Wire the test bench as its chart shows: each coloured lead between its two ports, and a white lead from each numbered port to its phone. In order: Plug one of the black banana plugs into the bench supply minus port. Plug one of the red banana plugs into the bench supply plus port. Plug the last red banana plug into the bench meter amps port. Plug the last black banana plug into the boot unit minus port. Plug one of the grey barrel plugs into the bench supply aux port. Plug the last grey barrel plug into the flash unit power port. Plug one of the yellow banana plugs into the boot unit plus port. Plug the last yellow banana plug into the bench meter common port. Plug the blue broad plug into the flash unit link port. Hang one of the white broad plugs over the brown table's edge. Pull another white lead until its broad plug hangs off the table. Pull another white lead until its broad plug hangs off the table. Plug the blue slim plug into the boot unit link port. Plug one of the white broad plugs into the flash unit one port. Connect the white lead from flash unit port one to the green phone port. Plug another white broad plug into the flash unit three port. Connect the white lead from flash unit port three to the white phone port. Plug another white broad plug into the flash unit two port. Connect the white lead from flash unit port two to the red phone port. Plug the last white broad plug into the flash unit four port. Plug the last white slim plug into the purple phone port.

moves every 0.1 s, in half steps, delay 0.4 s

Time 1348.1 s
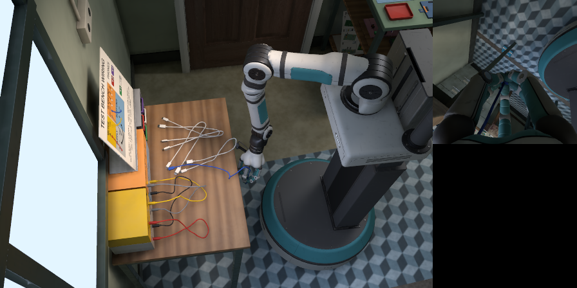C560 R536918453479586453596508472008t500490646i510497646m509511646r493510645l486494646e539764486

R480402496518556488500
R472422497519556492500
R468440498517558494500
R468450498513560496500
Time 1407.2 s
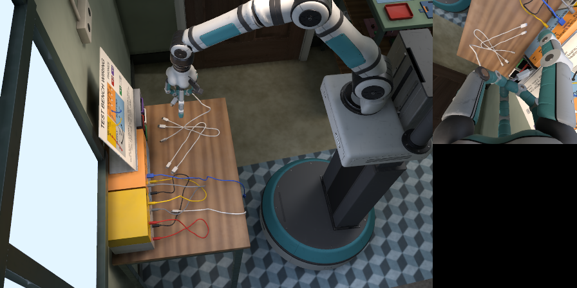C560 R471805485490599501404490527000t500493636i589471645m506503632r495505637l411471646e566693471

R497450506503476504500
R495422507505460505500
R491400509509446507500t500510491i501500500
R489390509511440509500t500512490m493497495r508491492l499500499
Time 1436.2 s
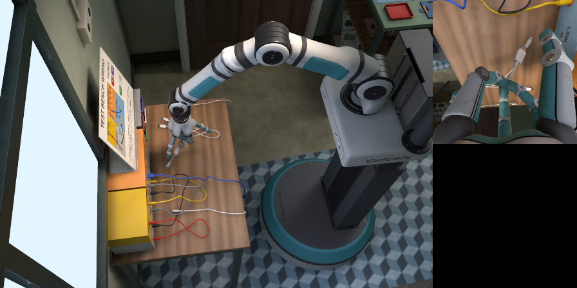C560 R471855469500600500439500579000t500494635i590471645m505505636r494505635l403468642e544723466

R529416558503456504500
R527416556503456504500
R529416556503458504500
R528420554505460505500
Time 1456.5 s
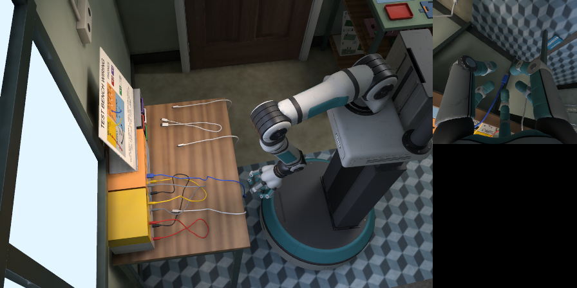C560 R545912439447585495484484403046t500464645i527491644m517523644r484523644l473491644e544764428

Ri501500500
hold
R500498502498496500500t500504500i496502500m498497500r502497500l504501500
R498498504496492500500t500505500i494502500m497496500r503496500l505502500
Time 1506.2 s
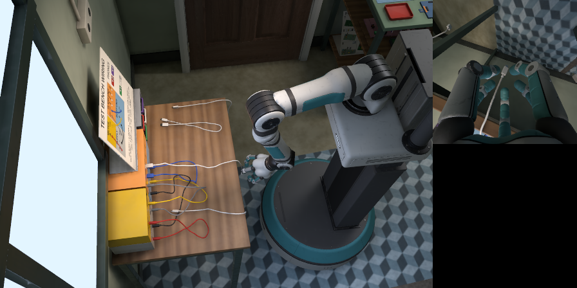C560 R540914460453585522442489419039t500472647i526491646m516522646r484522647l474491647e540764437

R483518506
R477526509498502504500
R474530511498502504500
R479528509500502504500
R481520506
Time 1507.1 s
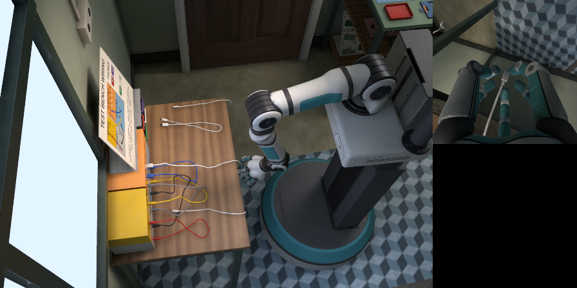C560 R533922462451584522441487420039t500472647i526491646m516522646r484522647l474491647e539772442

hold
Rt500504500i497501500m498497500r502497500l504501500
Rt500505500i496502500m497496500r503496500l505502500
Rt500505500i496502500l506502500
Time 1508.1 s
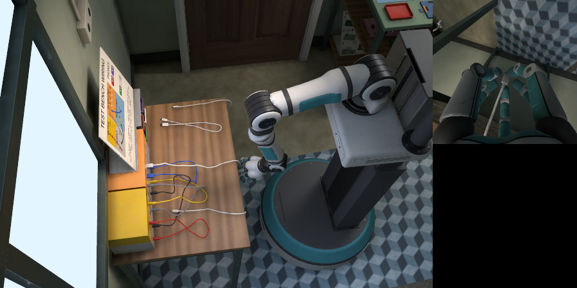C560 R532923462450584522441487420029t500478647i522493647m513518647r486518647l479493647e539772443

Rt500505500i495502500m497495500r504495500l505502500
Rt500505500i495502500m497495500r504495500l506502500
Rt500500499i494502499m499499499r504495499l506502499
Rt500502499i497501499m498497499r502497499l503501499
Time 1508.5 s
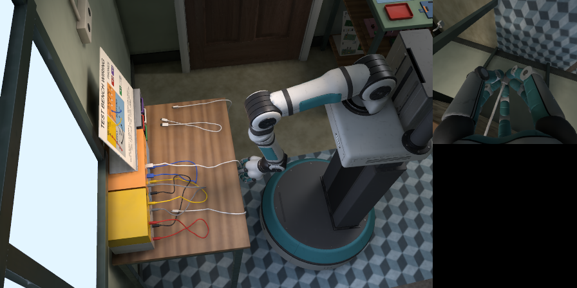C560 R532923462450584522441487420018t500484647i517494647m510514647r490514647l486495647e539772443

Rt500507496i492502495m494492494r505492494l509503494
Rt500512494i487504491m490486491r509487490l515505490
Rt500515492i482506488m488483487r512483487l519506487
Rr510485488l517506488
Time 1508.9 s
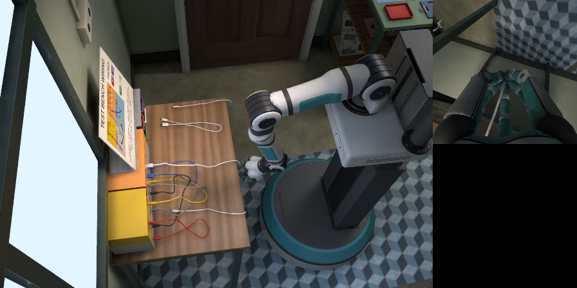C560 R532923462450584522441487420011t500487648i512496648m508511648r492511648l489497648e539772443

Rr510485489
hold
hold
R502484500496504501500
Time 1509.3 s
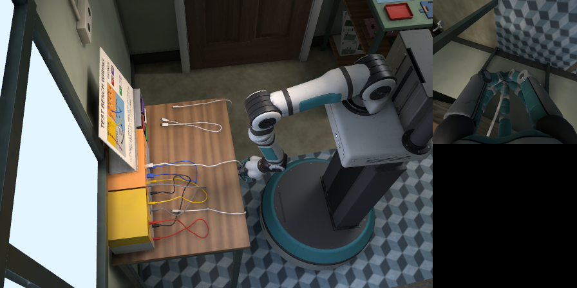C560 R532923462450584522441487420007t500489647i511497646m507510647r494509646l492497646e539772443

R504464500494508503500
R506432503490512503500
R508406503485518504500
R508386503481524508500
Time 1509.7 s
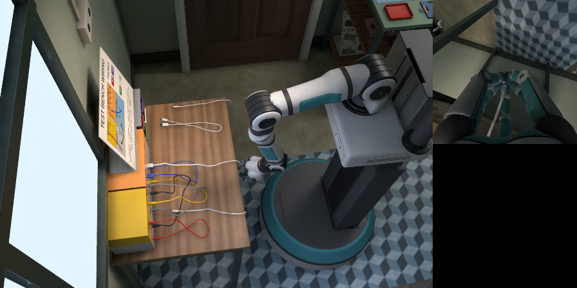C560 R532923462450584522441486420007t500489647i511497646m507510647r495509646l492497646e539771443

R507378505477528509500
R493378509470538514500
R474388517461550521500
R444422529452562530500
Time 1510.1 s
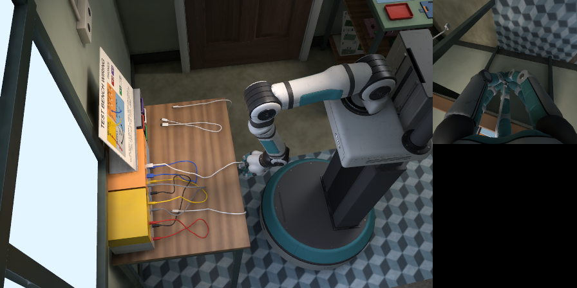C560 R533907462450584520433478429007t500489647i511497646m507510647r495509646l492497646e538752444

R421454538443570535500
R406474543437570536500
R400478546435568536500
R400480546433564536500
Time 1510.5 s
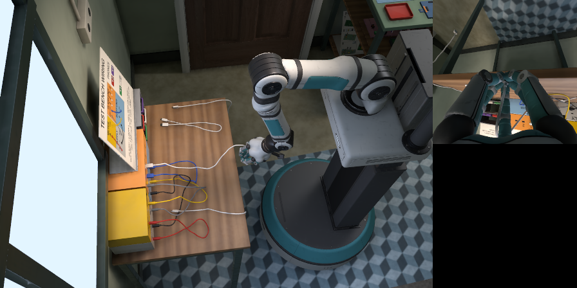C560 R531884464447583516421458456007t500489647i511497646m507510647r495509646l492497646e541733450

R398478546429562536500
R395478547425558537500
R391478547423552537500
R393480547421546535500
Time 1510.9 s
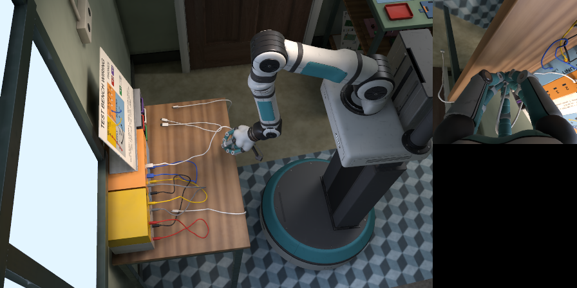C560 R511876472434574511429433523007t500489647i511497646m507510647r495509646l492497646e541729465

R393480547419542534500
R394484545419534532500
R394488541424526529500
R409502531443518521500
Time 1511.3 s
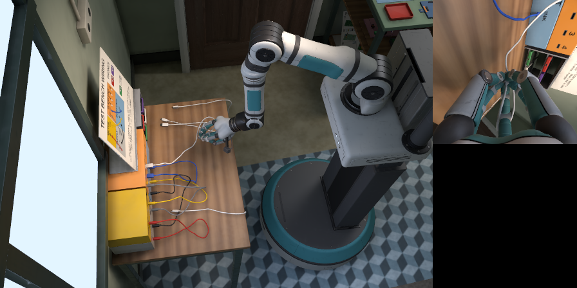C560 R487872481420559506469450581007t500489647i511497646m507510647r495509646l492497646e541733477

R427518517464510512500
R441530505481504506500
R448538498492502503500
R452544494
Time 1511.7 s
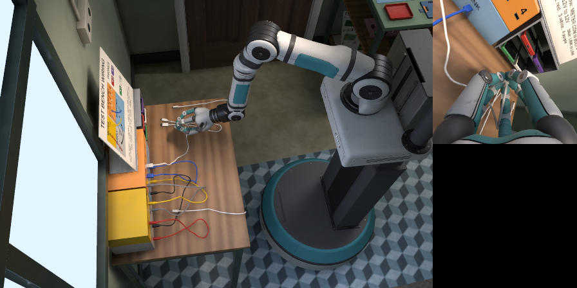C560 R462868491409541499500503600007t500489647i511497646m507510647r495509646l492497646e541743486

R456544495500500502500
R465536494
R476526495
R488512497
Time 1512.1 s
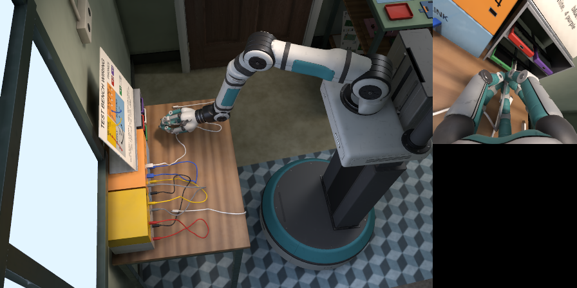C560 R446875493407535496504521598007t500489647i511497646m507510647r495509646l492497646e539759486

hold
hold
hold
hold
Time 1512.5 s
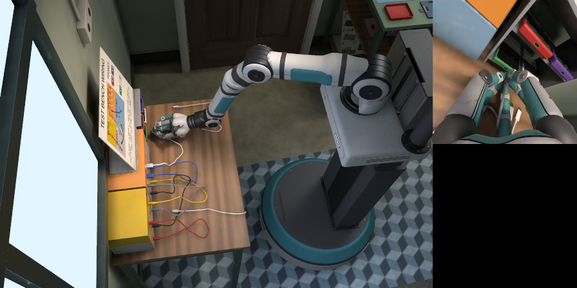C560 R439882492406535496504522598007t500489647i511497646m507510647r495509646l492497646e539767484

hold
R498500500496498503500
R494500499491496505500
R494500499489494505500
R492498499491494505500
R494498499
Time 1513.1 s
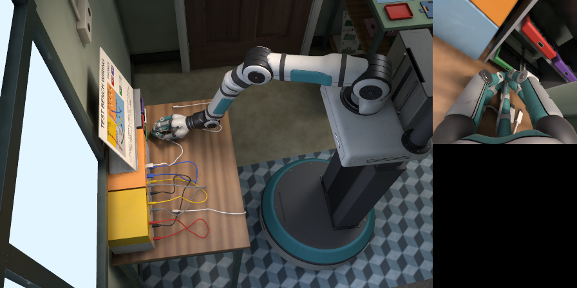C560 R439882492406535496504521598007t500489647i511497646m507510647r495509646l492497646e539768484

R492496501
R494498499498500500500
R492500499
R490500499
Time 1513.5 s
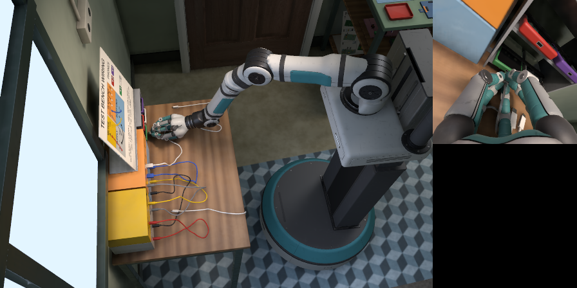C560 R437883491405531490499528596007t500489647i511497646m507510647r495509646l492497646e540772486

R488500499
hold
hold
hold
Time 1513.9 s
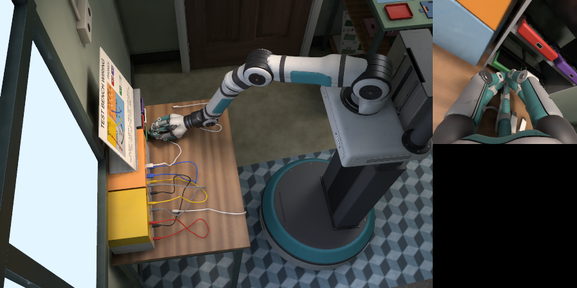C560 R436883491405531490499529596007t500489647i511497646m507510647r495509646l492497646e540773486

R488498499
R484500498
hold
hold
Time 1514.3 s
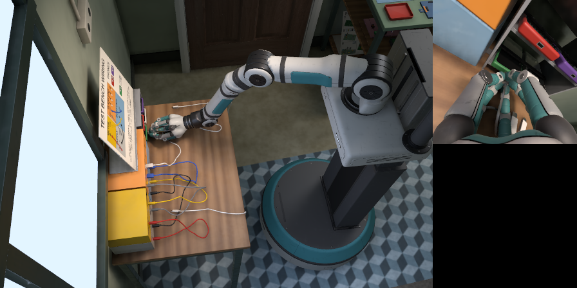C560 R435883491405531490499529596007t500489647i511497646m507510647r495508646l492497646e541774485

hold
hold
R498498500
R504498499t500513492
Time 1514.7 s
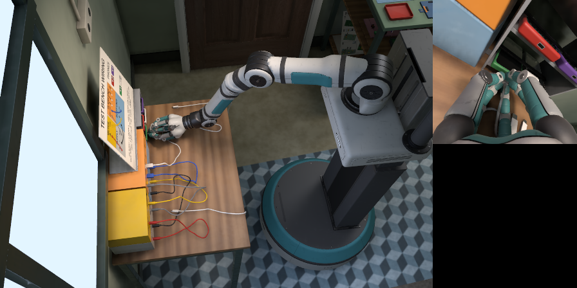C560 R434883491405531490499529596007t500489647i510497646m507510647r494508646l492497646e541775485

Rt500508494i489503492m492489491r506491492l510503492
Rt500497498i501499498m500499497r499501498l497499498
Rt500490500i509497500m505506499r494508500l489496500
Rt500489501i511497501m506508500r493509501l487496501
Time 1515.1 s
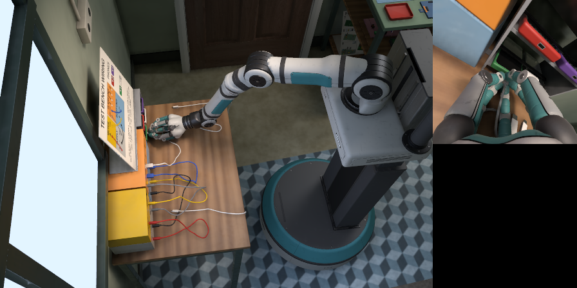C560 R435883491405531490499529596007t500489647i510497646m507510647r494508646l492497646e541774485

R504498500i510497502m506508502r493510502l490497502
Rt500497501i505498501m503504501r493509502
Rr493508502
R506502503t500499500i501499500r492508501l497499500
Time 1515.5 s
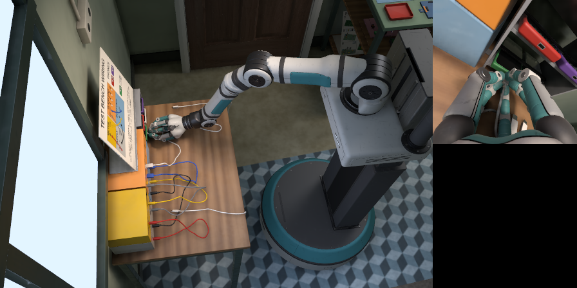C560 R434883491405531490499529596015t500483646i514495645m509513645r493511645l487495645e540774485

R516500504t500495500i504499500m503503500r490511501l494499500
R526496505i505499500m503504500r489512501l494499500
R542488505i504499500r489511501l496499500
R554480507
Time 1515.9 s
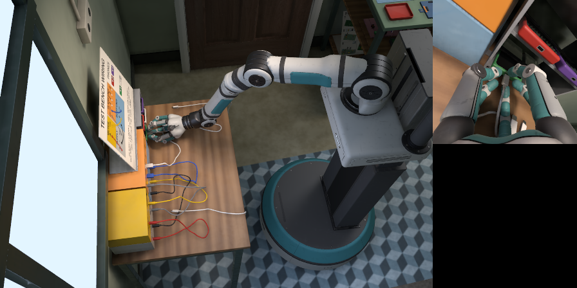C560 R434883491405531490499529596028t500478647i521493646m513519646r489517646l479493647e540773485

R560464507499500496500
R562448508501500492500r498501501
R569432509499500490500r503496500
R579422510496502487500r506493500
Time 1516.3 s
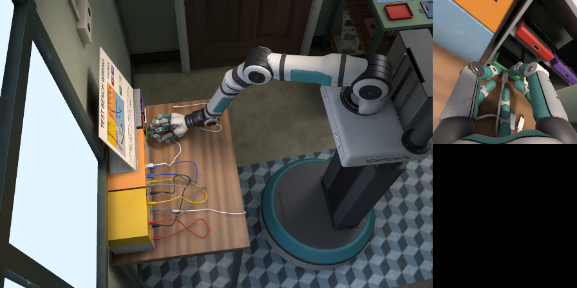C560 R440880492406531490499529596043t500473647i526492646m516522646r481527646l474492647e540767487

R585418515488504484500
R589422517480508483500r504496500
R592426522470514482500
R594428524464518481500
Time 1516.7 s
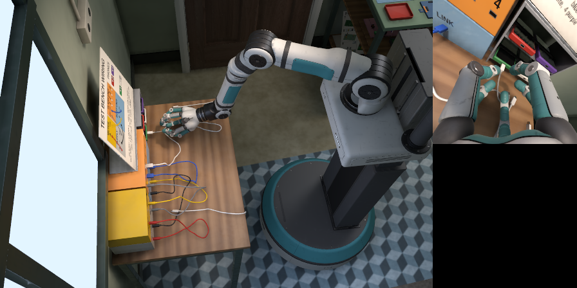C560 R455869494408537490502529596044t500473647i526492646m516522646r478528647l474492647e542745491

R594430524462520481500r501499500
R592430524464522483500
R586436523467522486500
R574446519471520488500
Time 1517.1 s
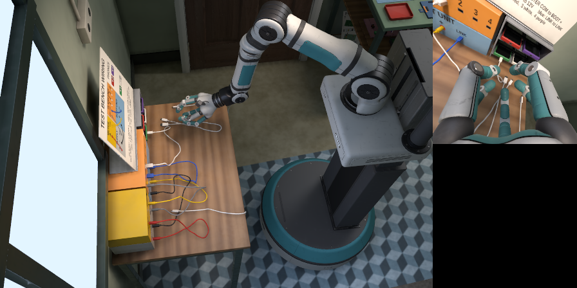C560 R471855497412546490511541590040t500473647i526492646m516522646r483523647l474492647e548727494

R555462513479514491500
R533474508489510495500
R516488504494506497500
hold
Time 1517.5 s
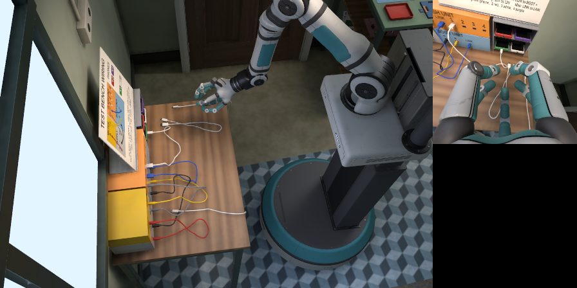C560 R491841502417554491531560573039t500473647i526492646m516522646r484522647l474492647e562707498

R502498500
hold
hold
hold
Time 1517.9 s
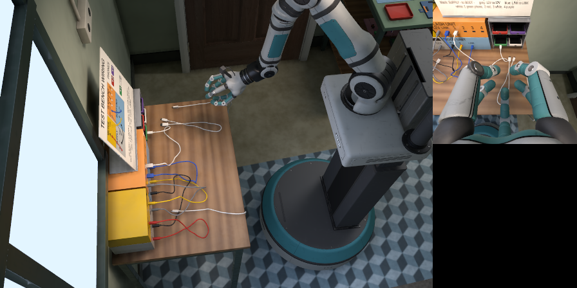C560 R499835504418557491540566564039t500473647i526492646m516522646r484522647l474492647e569700498

hold
R502498498
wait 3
Rt500497501i505498502m502503501r498503501l495498502
Rt500482505i519494505m511514505r489515505l481494505
Rt500459505i558481500m523532505r478530505l442481500
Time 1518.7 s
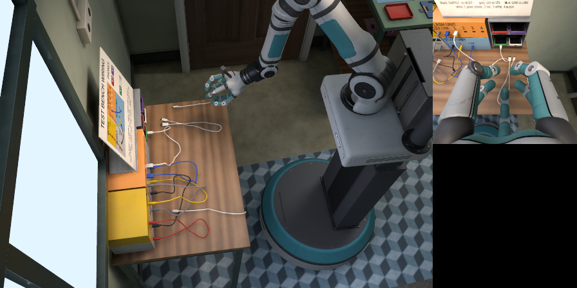C560 R499835504418557491540566564039t500473647i526492646m516522646r484522647l474492647e569700498

Rt500449500i576475485m528539501r470542500l424475485
Rt500457495i565479479m527538495r474535496l435479479
Rt500474494r482525494
Rt500486496l484495488
Ri506498495l493498494
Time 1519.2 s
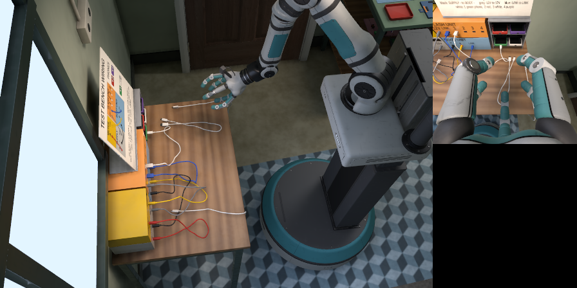C560 R499835504418557491540566564106t500436653i573476651m535548652r465548652l427476651e569700498

Ri504499497
Rt500501500i503499498m501501500
R502498500506496499500t500508500m498497500r502497500
R502500500514492498500t500512500m495493500r504494500
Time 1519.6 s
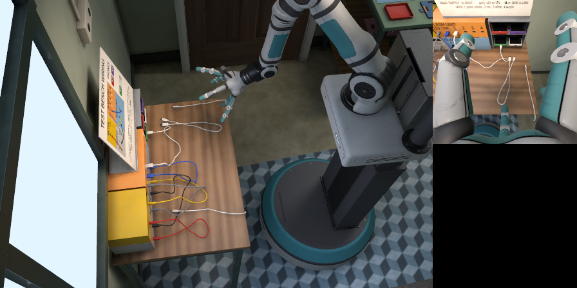C560 R499835504418557491540566564158t500409646i610464631m552572647r448572647l389464631e569700498

R498504500529482496500t500512500m493491500r506492500
R496510500548470490500t500510500m494491500r506492500
R494512501562458486500t500507500m494491500r506492500
R492514501570450485500t500505500m494491500r506491500
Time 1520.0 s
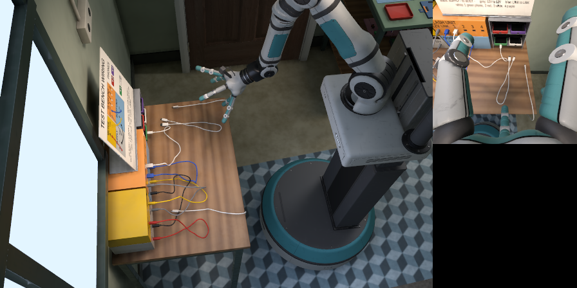C560 R499835504419558492539564566158t500413647i613463629m551571647r449571647l388464629e569699498

R492516501573444483500t500505500m493491500r506491500
R492516501573440479500t500506500m493491500r506491500
R494516501567442478500t500507500m493491500r507491500
R494514501561444479500t500507500m493490500r507491500
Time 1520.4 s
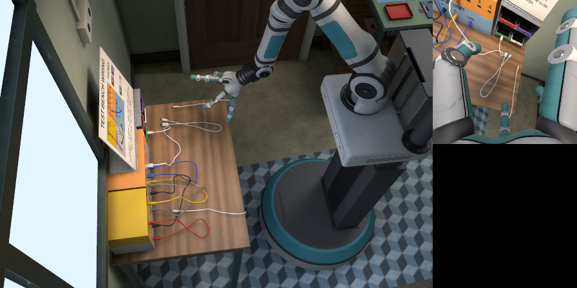C560 R497838505426568497517523596130t500426647i613463629m542558647r457559647l388464629e568698494

R494512501555448479500t500508500m493490500r507491500
R494512501549452480500t500508500m493490500r507491500
R494510499545454479500t500508500m493490499r507491500
R496510500541456479500t500508500m493490495r507490497
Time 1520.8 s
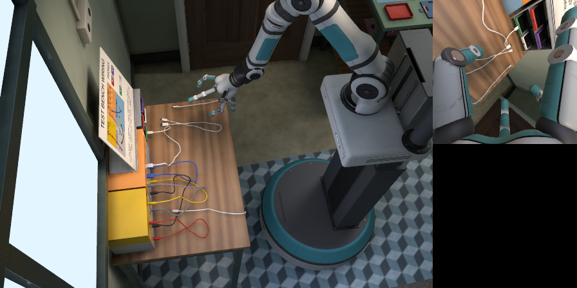C560 R496842505436577503479479595111t500433647i613463629m535549647r463550647l388464629e567698490

R496510501537456480500t500509500m493490491r507490493
R496512501533454478500t500510500m494491489r507490490
R494510501529450477500t500511499m494492491r506492489
R494510501527448477500t500511495m494492494r506492492
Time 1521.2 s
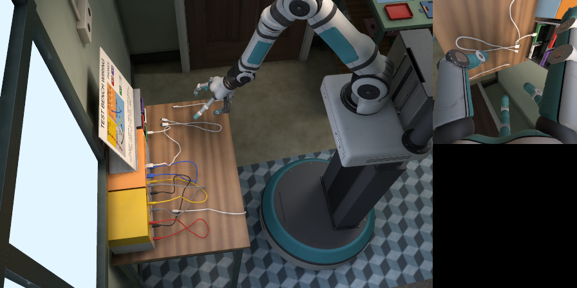C560 R494846505447584512439453564083t500444647i613463629m526536645r472538646l388464629e564698485

R494514503527442475500t500511490m494492497r506492495
R492518503526430471500t500511488m494492499r506491498
R491516505524428473500t500511490m497495499r506492499
R493512505517442478500t500510495m497496500r503496500
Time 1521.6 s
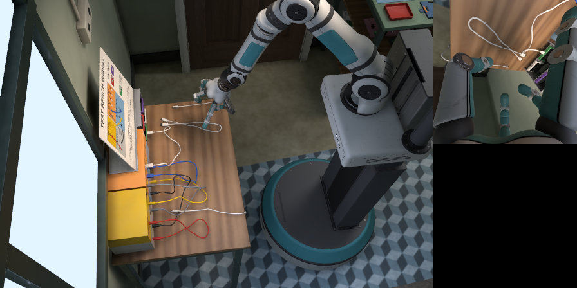C560 R493849506456589514415454525056t500457645i613463629m518525634r481527634l388464629e561700484

R496508503510454483500t500508498m497497500r503496500
R496508501510458485500t500506500
R496510501512452483500t500505500m499498500
R492514503513434477500t500506500
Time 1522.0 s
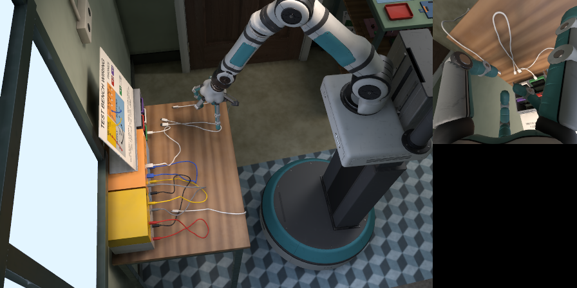C560 R491852506467594511407470478035t500469633i613463629m514518633r487518633l388464629e559703484

R489520505513420473500t500502499m499498499r501498499
R489520505511414473500t500501500m500500499r500499500
R492520503507414473500
R492524503503418476500t500502500m500501500r500501500
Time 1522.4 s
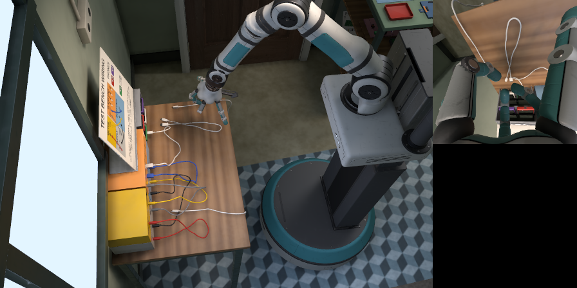C560 R490855507478597508423488437025t500478633i613463629m511515633r489516633l388464629e555708485

R492534503496424481500t500502500
R494548503494442487500
R498560502495462491500
R500566500499482496500
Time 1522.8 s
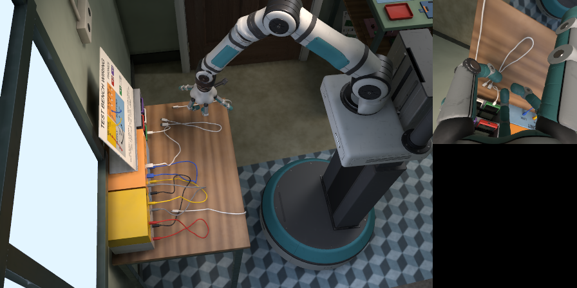C560 R488861507493600505475503403023t500479632i613463629m511515632r489515633l388464629e550716486

R502564500500494500500
R502550500
R502534500
R502516500
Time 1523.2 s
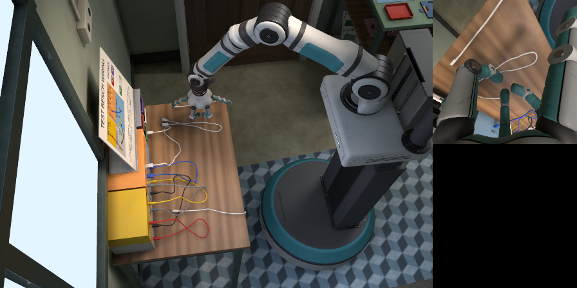C560 R487873508501600500507500400022t500481632i613463629m511516632r489515632l388464629e545729488

R502504498
hold
hold
R502498500
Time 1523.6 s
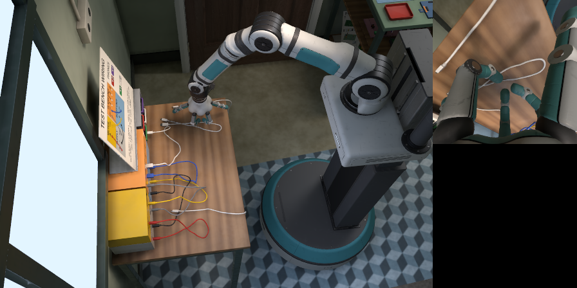C560 R487882508500600500507500400022t500481632i613463629m511516632r489516632l388464629e543736489

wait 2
R500510500
R500522500
R500530500498502502500
R498530500
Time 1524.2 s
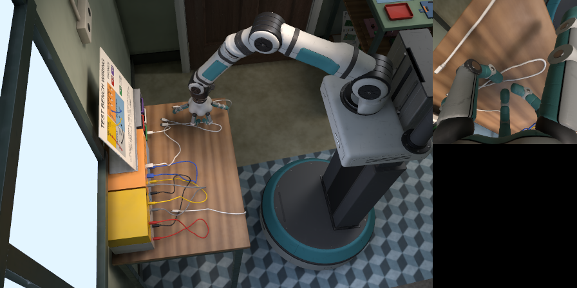C560 R487882508500600501507500400022t500481632i613463629m511516632r489516632l388464629e543736489

R500526500
R500518500
R502514500
R502510500
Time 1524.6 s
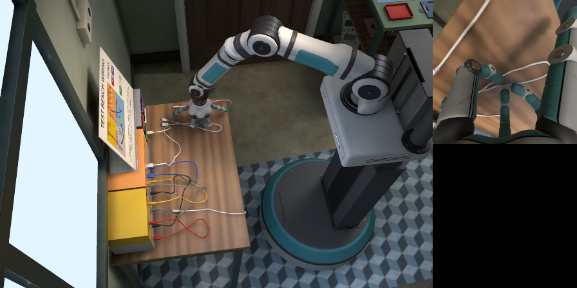C560 R486887508500600500506500400022t500481632i613463629m511516632r489516632l388464629e542740490

R502506500
hold
hold
Rt500501500m500499500r500499501
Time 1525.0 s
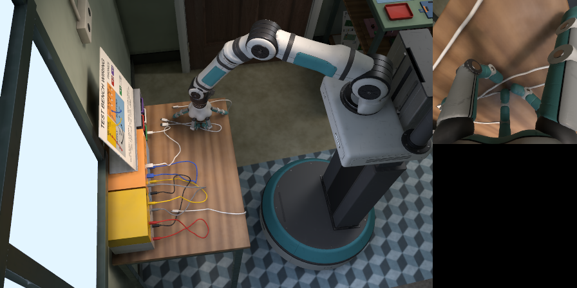C560 R486892508499600499506500400022t500481632i613463629m511516632r489516632l388464629e542745490

Rt500505500m498496500r502496501
hold
Rt500505500m497496500
Rt500505500m497496500r502496500
Rt500505500m497496500r502496500
Rt500505500m497496500r502496500
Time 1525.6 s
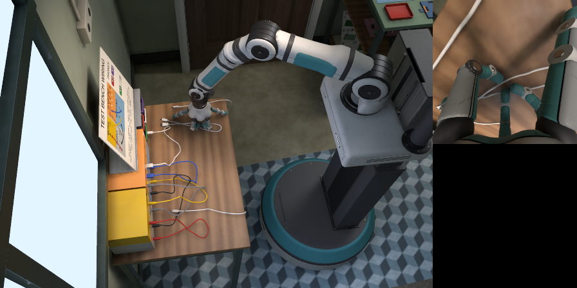C560 R486892508499600499506499400019t500483632i613463629m510514632r490515632l388464629e542745490

Rt500505500m497496500r502496500
Rt500505500m497496500r503496500
Rt500505500m496495501r503496500
Rt500505500m495495501r500501500
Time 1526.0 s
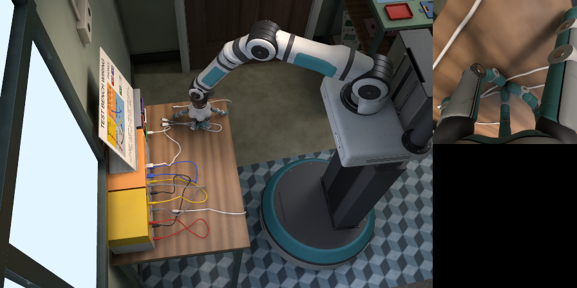C560 R486892508499600499506499400007t500490632i613463629m507509633r493511632l388464629e542745490

Rt500506500m497498499r499501500
Rt500504496m496496496r503497497l500500501
Rt500509491i497501503m493491492r507492494l504501503
Rt500513486i494502505m490487487r509488490l506502505
